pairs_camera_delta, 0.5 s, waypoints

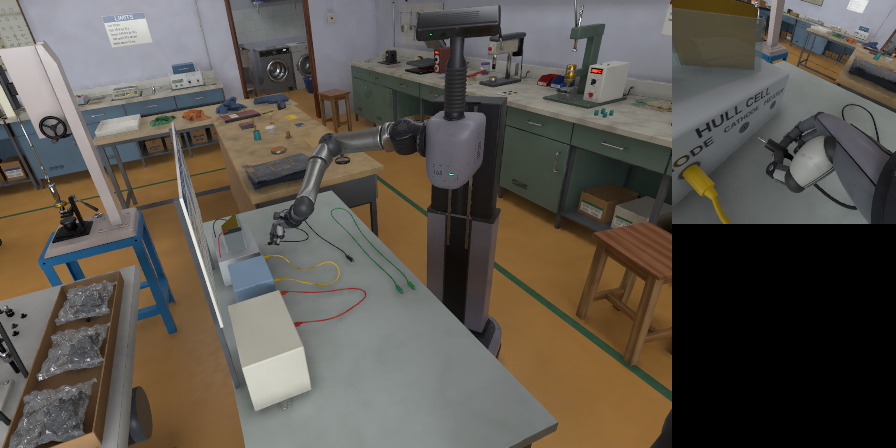R -224 72 1435, -35 93 15, -48 -32 82, 2, tips 16 28 90, 15 47 92, 6 38 53, -9 36 47. Base. Camera 1606, -10 -87 -49

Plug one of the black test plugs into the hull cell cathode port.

position x=-15 y=+9 z=+0 rotation rx=+0.9 ry=+9.1 rz=+4.9 grip=-2 thumb thumb_x=+1 thumb_y=+6 thumb_z=-2 index index_x=+2 index_y=-6 index_z=-4 middle middle_x=+0 middle_y=+0 middle_z=+0 ring ring_x=+0 ring_y=+0 ring_z=+0 | base forward=+0 left=+0 turn_left=+0.0
